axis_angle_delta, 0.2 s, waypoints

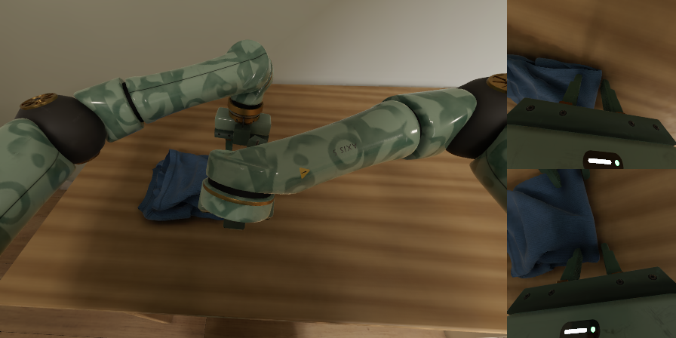R 434 51 822, 37 13 -92, 0 -99 -14, 36. L 562 57 823, -14 13 -98, 0 -99 -13, 36. Base. Head 3 50. Camera 222 4 1200, 64 3 -77, 5 -100 0

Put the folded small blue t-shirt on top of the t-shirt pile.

right position: 0.0 0.2 -0.6
left position: 0.0 0.1 -0.7; rotation: -0.93 -0.32 -0.17 0.1
base: 0.0 0.0 0.0
head: -0.2 -0.1
